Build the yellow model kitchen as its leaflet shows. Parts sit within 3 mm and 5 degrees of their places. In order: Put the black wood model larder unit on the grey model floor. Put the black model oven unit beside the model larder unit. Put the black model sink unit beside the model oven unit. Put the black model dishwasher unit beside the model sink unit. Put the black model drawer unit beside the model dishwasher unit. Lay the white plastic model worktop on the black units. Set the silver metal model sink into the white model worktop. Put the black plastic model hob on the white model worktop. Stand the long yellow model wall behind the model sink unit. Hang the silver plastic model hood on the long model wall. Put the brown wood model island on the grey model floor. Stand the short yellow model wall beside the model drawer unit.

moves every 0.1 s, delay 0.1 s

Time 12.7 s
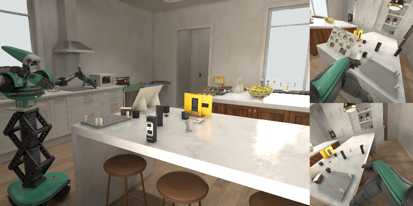C512 R311551633541564565585500447096t515488623i521606624m504606625r487607622l472604602e187528600 L333569773522566428404500471096t515512623i521394624m504394625r487393622l472396602e231565848

B500438566
B500437566
B500437566
B500437567
B500437568
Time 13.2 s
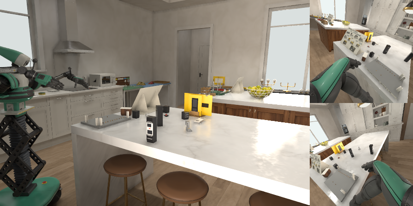C512 R327551627525564573595500468096t515488623i521606624m504606625r487607622l472604602e214528566 L315569769538566435414500449096t515512623i521394624m504394625r487393622l472396602e199565817

B500436568
B500436568
B500436567
B500436567
B500437567
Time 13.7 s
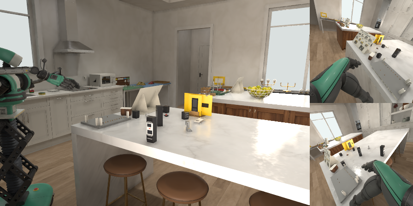C512 R346551625505564577600500494096t515488623i521606624m504606625r487607622l472604602e249528539 L297569759554566447430500429096t515512623i521394624m504394625r487393622l472396602e175565780

B500437568
B500437567
B499437566
B499439565
B500439565
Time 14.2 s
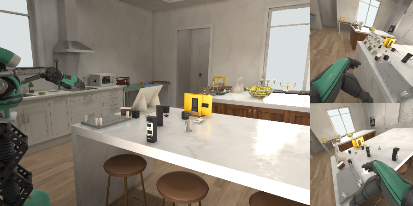C512 R361551628488564576599500516096t515488623i521606624m504606625r487607622l472604602e288528522 L285569748564566460447500415096t515512623i521394624m504394625r487393622l472396602e160565738

B500440564
B500441563
B500442562
B500442561
B499444559
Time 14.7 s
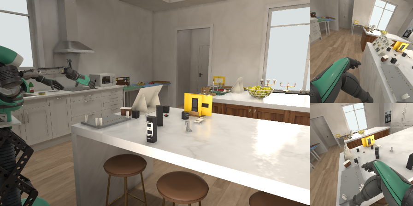C512 R377551635470564571592500539096t515488623i521606624m504606625r487607622l472604602e329528514 L274569733572566476469500405096t515512623i521394624m504394625r487393622l472396602e155565696

B499445558
B499447557
B500448556
B500449554
B499450552
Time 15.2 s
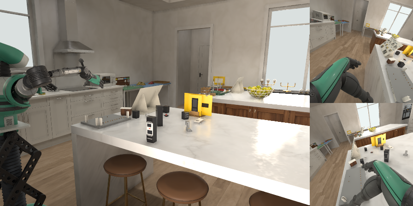C512 R389551643457564563583500556096t515488623i521606624m504606625r487607622l472604602e365528515 L268569719575566491488500401096t515512623i521394624m504394625r487393622l472396602e159565659

B499452550
B499455548
B499456547
B499458545
B499460543
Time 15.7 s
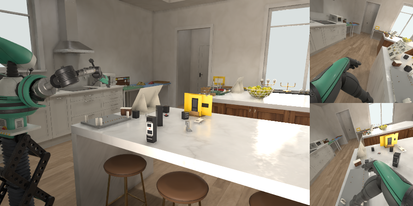C512 R397551651447564555572500569096t515488623i521606624m504606625r487607622l472604602e396528522 L266569706575566504505500400096t515512623i521394624m504394625r487393622l472396602e168565628

B499462540
B499464538
B499465536
B499468534
B499470532
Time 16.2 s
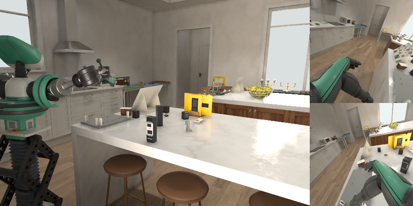C512 R403552658440564548562500578096t515488623i521606624m504606625r487607622l472604602e419528530 L266569696574566513518500402096t515512623i521394624m504394625r487393622l472396602e179565605

B499473529
B499475527
B499477524
B499479522
B499481519
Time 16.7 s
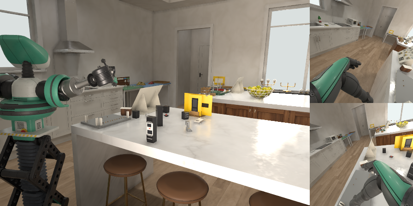C512 R406552664436564543555500583096t515488623i521606624m504606625r487607622l472604602e434528538 L266569689573566520527500404096t515512623i521394624m504394625r487393622l472396602e188565591

B499484517
B500487514
B500489512
B500492509
B499494507
